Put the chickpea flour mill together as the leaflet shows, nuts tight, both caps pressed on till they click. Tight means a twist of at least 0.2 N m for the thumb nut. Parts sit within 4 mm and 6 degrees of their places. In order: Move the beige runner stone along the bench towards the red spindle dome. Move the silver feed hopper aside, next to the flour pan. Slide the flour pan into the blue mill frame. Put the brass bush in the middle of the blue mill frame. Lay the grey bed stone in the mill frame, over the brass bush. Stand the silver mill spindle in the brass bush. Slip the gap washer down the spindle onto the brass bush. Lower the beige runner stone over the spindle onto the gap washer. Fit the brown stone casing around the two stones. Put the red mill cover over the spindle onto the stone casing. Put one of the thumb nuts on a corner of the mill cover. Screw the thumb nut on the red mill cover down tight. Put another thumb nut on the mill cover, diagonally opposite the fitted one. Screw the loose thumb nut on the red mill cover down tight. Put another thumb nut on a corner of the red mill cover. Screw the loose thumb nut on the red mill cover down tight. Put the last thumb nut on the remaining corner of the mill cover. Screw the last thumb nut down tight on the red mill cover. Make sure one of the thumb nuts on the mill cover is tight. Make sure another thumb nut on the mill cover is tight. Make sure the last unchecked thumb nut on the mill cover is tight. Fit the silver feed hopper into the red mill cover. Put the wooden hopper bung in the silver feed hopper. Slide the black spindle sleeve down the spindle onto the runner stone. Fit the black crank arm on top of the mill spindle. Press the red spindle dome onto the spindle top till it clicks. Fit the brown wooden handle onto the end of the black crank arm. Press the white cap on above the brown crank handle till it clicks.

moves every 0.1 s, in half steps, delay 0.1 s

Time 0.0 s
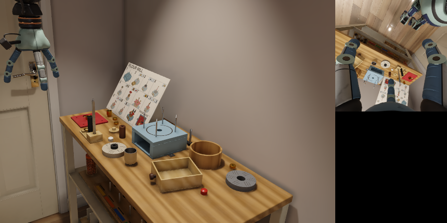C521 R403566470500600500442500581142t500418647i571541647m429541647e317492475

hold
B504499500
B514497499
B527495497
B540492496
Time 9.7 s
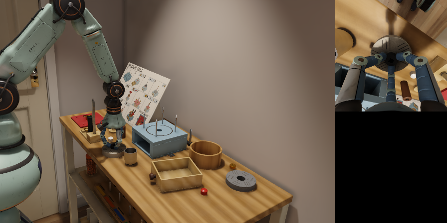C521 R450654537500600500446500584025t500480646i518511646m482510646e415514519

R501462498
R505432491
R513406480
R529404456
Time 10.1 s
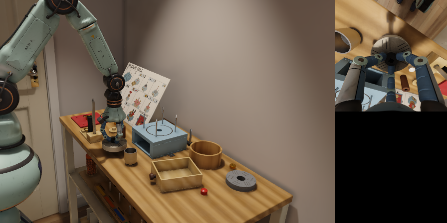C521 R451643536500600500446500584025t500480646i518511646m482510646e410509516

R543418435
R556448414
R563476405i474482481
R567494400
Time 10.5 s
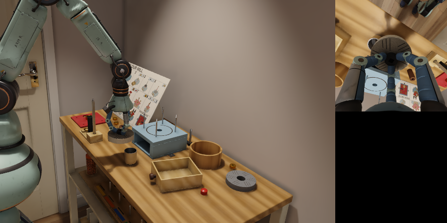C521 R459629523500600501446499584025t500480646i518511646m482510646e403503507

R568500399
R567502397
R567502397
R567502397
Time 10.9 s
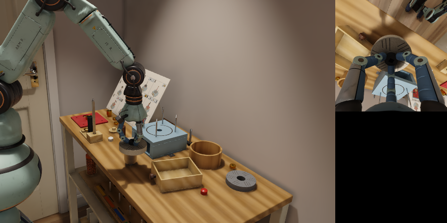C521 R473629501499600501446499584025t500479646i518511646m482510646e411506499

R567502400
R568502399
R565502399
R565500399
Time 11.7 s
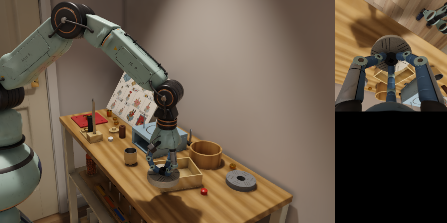C521 R502631457499600501446499584025t500479646i518510646m483510646e432523479

R534568450
R517564475
R505542494
R499518502
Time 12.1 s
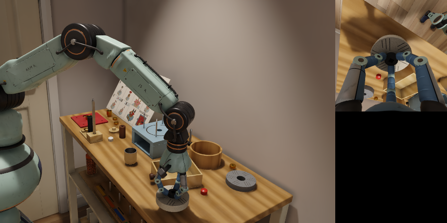C521 R510644444499600501446499584025t500479646i518510646m483510646e440537471

hold
hold
R499510502
R499526502
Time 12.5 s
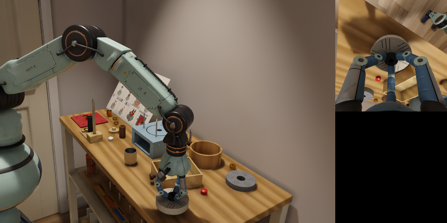C521 R509646445500600500446500584025t500479646i518510646m483510646e441538471

R500532500
R500528500
R499514502
hold
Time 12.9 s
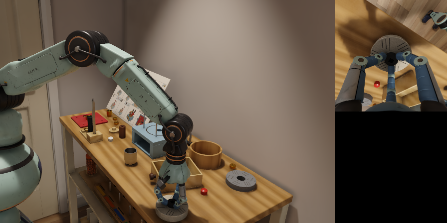C521 R509653445499600500446499584025t500480646i518510646m483510646e443541471

R500496500
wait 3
R500500500t500512495i485491492m514490492
Rt500501500i499500500m501500500
Rt500498500i502501500m498501500
Rt500496500i503502500m497502500
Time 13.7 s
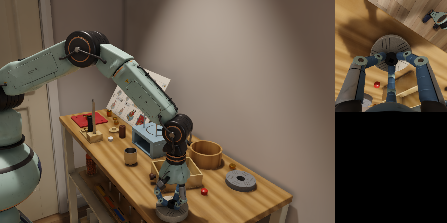C521 R510653445500600500446500584028t500478647i519511646m481511646e443542471

Rt500490500i509505500m491505500
Rt500490500i510505500m490505500
Ri506503500m493503500
hold
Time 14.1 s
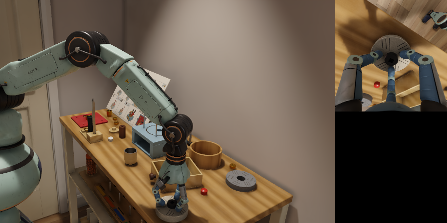C521 R509653445500600500446500584047t500468647i528516646m473516646e443542471

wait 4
R500502500
hold
hold
R499484502t500493500i506503500m494504500
R495464509t500490500i507504500m493504500
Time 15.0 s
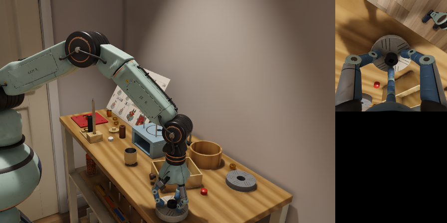C521 R509654445500600500446500584050t500467646i528516646m471516646e443542470

R480450535t500493500
R461446566t500498500
R448454591
R438468604
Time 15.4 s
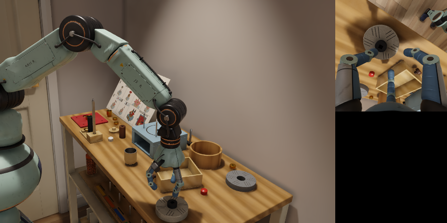C521 R504643455500600500446500584065t500459646i535520646m465520646e438532476

R437474608
R436474610
R436474610
R436474610
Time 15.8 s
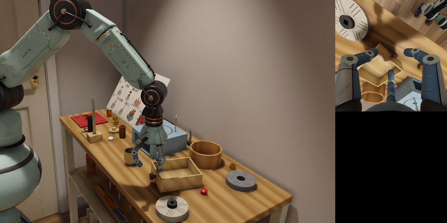C521 R492638475500600500446500584066t500459646i535520646m465520646e428518488

R437474611
R437474611
R439476605
R444480596502500501500
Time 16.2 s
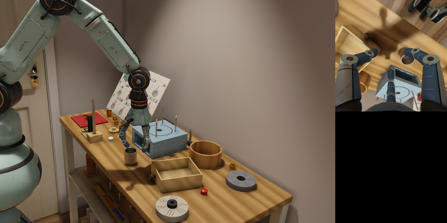C521 R479632499500600500446501584066t500459646i535520646m465520646e416509499

R461496566
R480512535
R495514514
R499504504
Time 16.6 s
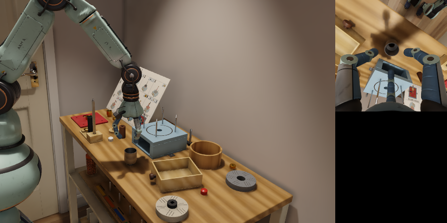C521 R470632514500600500446500584066t500459646i535520646m465520646e410506505

hold
hold
hold
hold
R500514500
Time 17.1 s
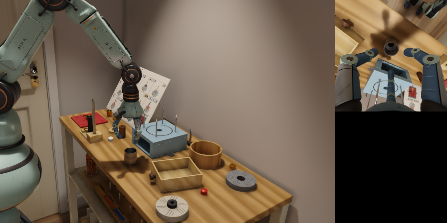C521 R470632515500600500446500584066t500459646i535520646m465520646e410506505

R500530500
R499544502
R499550502500498500500
R500550500
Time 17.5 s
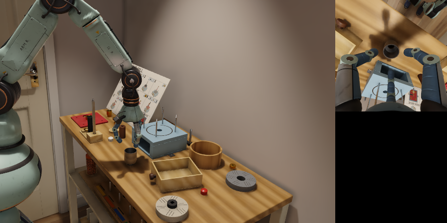C521 R470637515500600500446500584066t500459646i535520646m465520646e414509506

R500546500
R498538499
R498530499
R500516500
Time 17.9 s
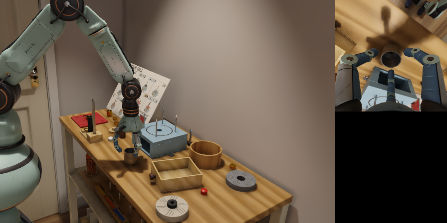C521 R470647515500600500445500584066t500459646i535520646m465520646e420514507

hold
R500500500
Rt500506500i495497500m505497500
Rt500512500i490494500m510494500
Rt500512500i490494500m510494500
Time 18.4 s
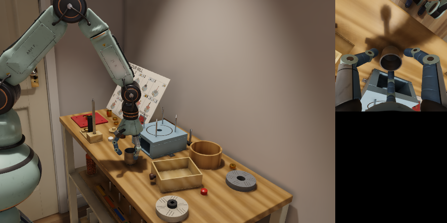C521 R470649515500600500445500584063t500460647i535520646m465520646e422515507

Rt500512500i490494500m510494500
Rt500501499i498499499m502499499
Rt500506497i492496497m508496497
Rt500511495i486492494m514492494
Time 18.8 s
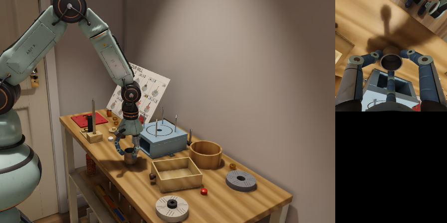C521 R470649515500600500445500584046t500470647i527516647m473516647e422515507

Rt500512495i484491493m516491493
hold
Rt500511496i485492494
Rm514491494
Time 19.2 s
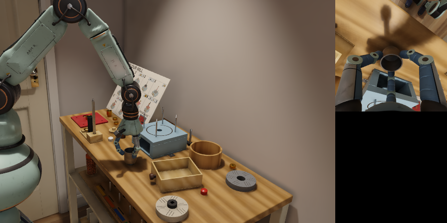C521 R470649515500600500445500584044t500471646i526515646m474515646e422515507

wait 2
R500484500
R501468493
R503458464
R506456434
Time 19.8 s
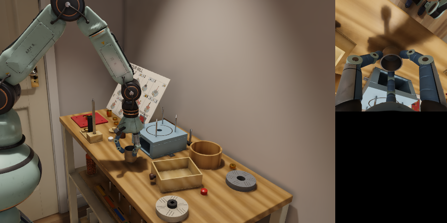C521 R470646514500600500445500584044t500471646i526515646m474515646e420513507

R508468411
R509488406
R506506434
R503518467
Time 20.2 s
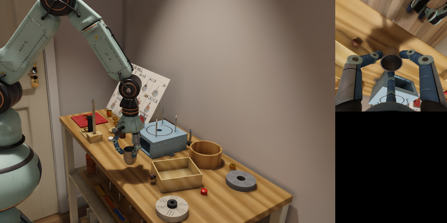C521 R471640497500600501445499584044t500471646i526515646m474515646e417509498

R501514488
hold
hold
R500514500
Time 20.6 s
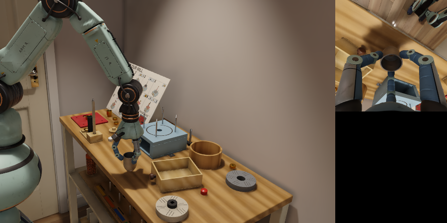C521 R471642492500600501445499584044t500471646i526515646m474515646e419511496

R500528500
R500534500
R499532502
R499518502
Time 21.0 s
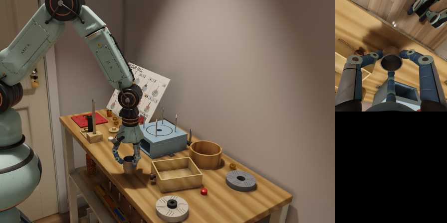C521 R471646492500600500445500584044t500471646i526515646m474515646e422513497

hold
hold
Rt500508498i488494496m511493496
Rt500503499i496498499m504498499
Rt500499500i501501500m499501500
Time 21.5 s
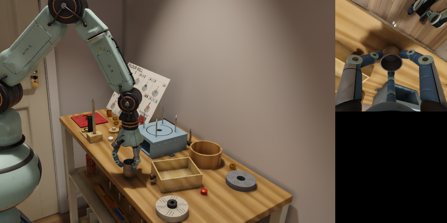C521 R471649493500600500445500584044t500470646i526515646m474515646e423515497

Rt500497500i503502500m497502500
Rt500495500i504502500m496502500
Rt500491500i508504500m492504500
Ri506504500m494503500
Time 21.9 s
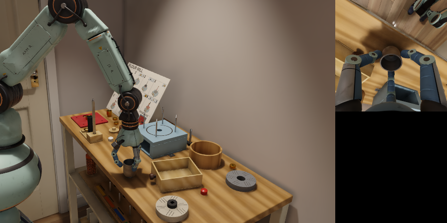C521 R471649493500600500445500584051t500467646i529517646m471517646e423515497

hold
hold
hold
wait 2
R500486500
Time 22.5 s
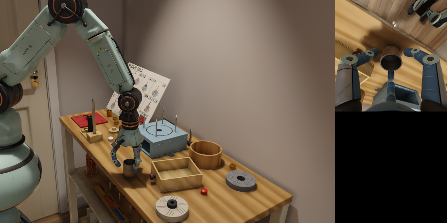C521 R471649493500600500445500584065t500459646i535520646m465520646e423515497

R500468500
R500446500
R500430500
R500438500
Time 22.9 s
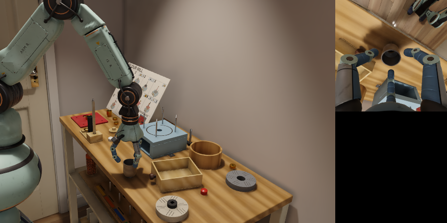C521 R471643493500600500446500584065t500459646i535520646m465520646e419511497

R501458498
R501480498
hold
hold
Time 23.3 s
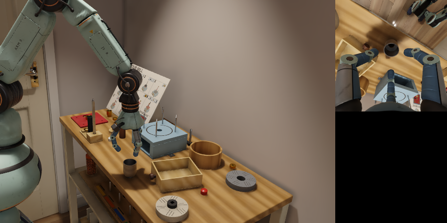C521 R471633492500600500445500584065t500459646i535520646m465520646e412507496

hold
Rt500496501i503502501m496502501
Rt500478502i519511502m481511502
Rt500455496i539522496m461523496
Rt500446485i551529484m449530484
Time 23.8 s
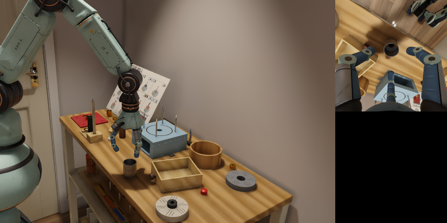C521 R471633492500600500445500584092t500445648i546527648m454526648e412507496

Rt500456480i539523482m461523482
Ri524514484m476514484
Rt500489492
hold
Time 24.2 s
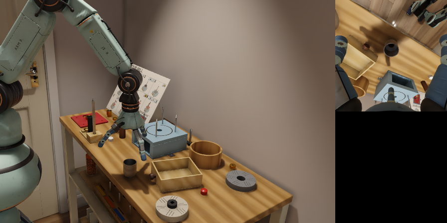C521 R471633492500600500445500584142t500400635i592554631m407554631e413507496

Rt500494494
R502496501500504500500t500513510i488493509m513493510
R508484499500512500500
R520476497502528501500
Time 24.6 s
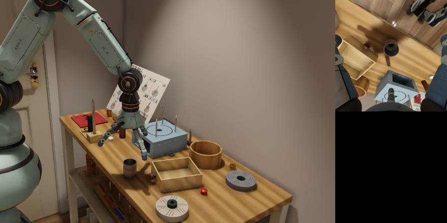C521 R472632492500600500447500585142t500399634i588551634m411551634e412507497

R538482494504556501500
R553494490506580502500
R561500489506590502500t500501500
R560502491506590499500
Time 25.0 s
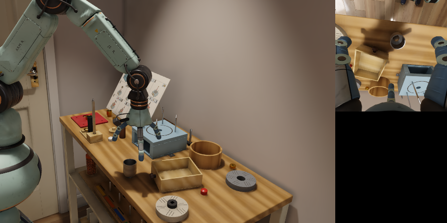C521 R481629491500600504491496600142t500406640i582547639m418548639e415508495

R557500491506588499500
R557500491505590496500
R560500491505590496500
R560502491504590495500
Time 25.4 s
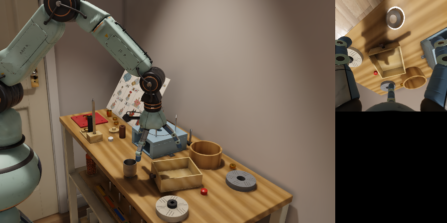C521 R492629489503600506548493587142t500406639i582547639m419548639e422513493

R557508491504590495500
R550514494504580495500
R534524496502552494500
R515528497501524496500
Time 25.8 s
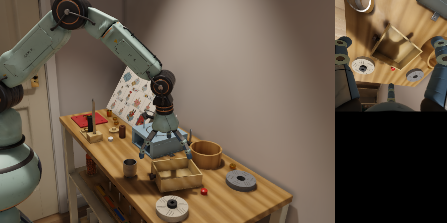C521 R505631487510599504593489535142t500406639i582547639m419548639e428518492

R503518500
R500506500
R500500500500500500500
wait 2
R500512500
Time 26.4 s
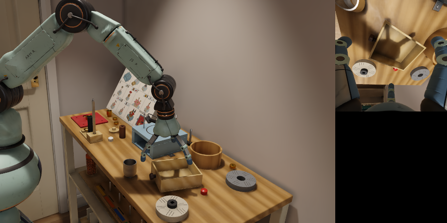C521 R506635487511599504595488530142t500406639i582547639m419548639e430521492

R502528501
R504542501500502500500
R504548501
R504546501
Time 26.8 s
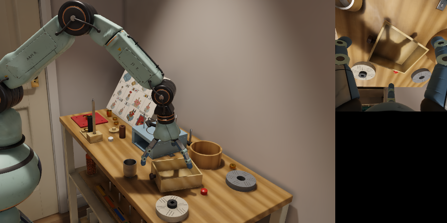C521 R507639487511599504595488529142t500406639i582547639m419548639e433523492

R504544501
R504538501
R503530502
R502516501
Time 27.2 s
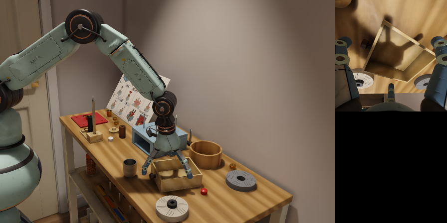C521 R508649487511599504595488529142t500406639i582547639m419548639e437529492

hold
hold
Rt500505504i495497504m507496505
Rt500511507i490494507m512493507
Rt500512506i490494507m512493506
